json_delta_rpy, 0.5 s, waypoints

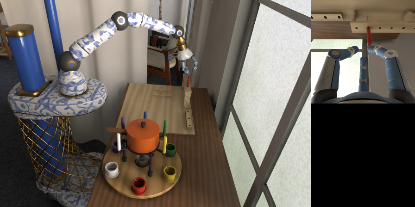R 708 226 253, 38 0 -92, 45 87 18, 27, tips 0 -21 147, 19 10 146, -19 11 147. Base. Camera 556 -1083 840, -3 84 -54, 100 7 5

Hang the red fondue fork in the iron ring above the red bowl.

{"arm": {"position": {"x": 7.1, "y": 17.3, "z": -11.6}, "rotation": {"roll": 0.3, "pitch": -0.3, "yaw": -0.1}, "index": {"index_x": 0.1, "index_y": 0.0, "index_z": 0.0}, "middle": {"middle_x": 0.7, "middle_y": -0.8, "middle_z": -0.2}}, "base": {"forward": 0.0, "left": 0.1, "turn_left": 0.0}}
